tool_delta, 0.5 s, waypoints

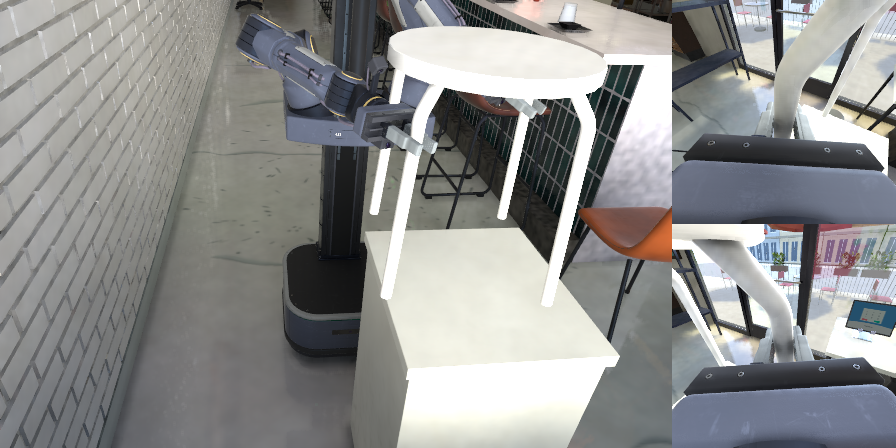R 160 333 782, 57 11 -82, -81 -9 -58, 24. L 452 358 1070, 59 34 -73, -79 9 -60, 24. Camera 1504, 3 53 85, 100 -5 0

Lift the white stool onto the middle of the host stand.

R497457569512501497476 L493469528513499497476
